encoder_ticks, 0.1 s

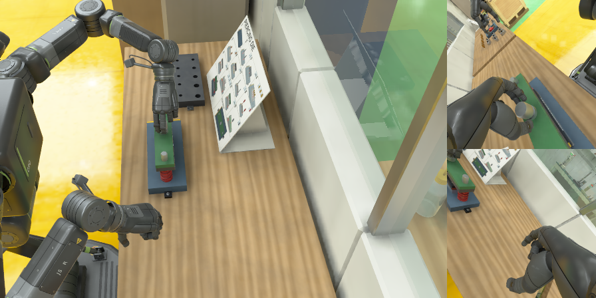R joints 72 79 -46 131 86 -77 27, 372 -272 219, 0 0 -100, 91 42 0, 47, tips 15 4 124, 15 90 125, 6 43 74, -10 40 66, -21 39 60. L joints 102 53 -96 101 124 -67 -54, 429 160 160, 0 1 -100, 9 100 1, 38, tips 16 -20 124, 24 -73 126, 7 -73 126, -10 -41 59, -22 -40 53. Torso joints 291. Base. Camera 476 -871 1163, 10 67 -74, 99 -13 1
2862,2952,1526,3543,3030,1172,2355,47,15,4,124,15,90,125,6,43,74,-10,40,66,-21,39,60,3205,2647,955,3193,3464,1290,1439,38,16,-20,124,24,-73,126,7,-73,126,-10,-41,59,-22,-40,53,291,0,0,2048

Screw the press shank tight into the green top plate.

2857,2953,1523,3544,3026,1177,2355,48,15,4,124,15,90,125,6,43,74,-10,40,66,-21,39,60,3274,2706,875,3315,3315,1453,1786,38,15,-20,124,24,-74,126,7,-73,125,-10,-40,63,-21,-39,57,293,0,0,2048
